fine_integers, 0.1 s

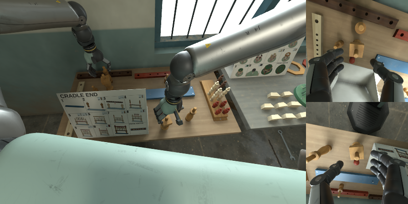R 357 -32 919, -1 2 -100, -46 89 2, 68, tips 0 -44 145, 23 42 147, 0 42 147, -23 42 147. L 592 390 919, -1 2 -100, 41 -91 -2, 67, tips 0 43 145, 23 -42 147, 0 -42 147, -23 -42 147. Base. Head 8 60. Camera 121 11 1445, 49 7 -87, 14 -99 0
35730,-3171,91900,7383,-30443,-303,6818,0,-4385,14490,2303,4203,14652,0,4203,14652,-2303,4203,14652,59218,38980,91916,-30510,-6550,27,6690,0,4301,14507,2303,-4159,14669,0,-4159,14669,-2303,-4159,14669,0,0,0,1356,10484

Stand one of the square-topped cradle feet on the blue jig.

35799,-3127,91419,7391,-30480,-288,6812,0,-4414,14494,2303,4262,14653,0,4262,14653,-2303,4262,14653,59227,39075,91447,-30510,-6556,35,6778,0,4350,14509,2303,-4271,14688,0,-4271,14688,-2303,-4271,14688,0,0,0,1356,10484
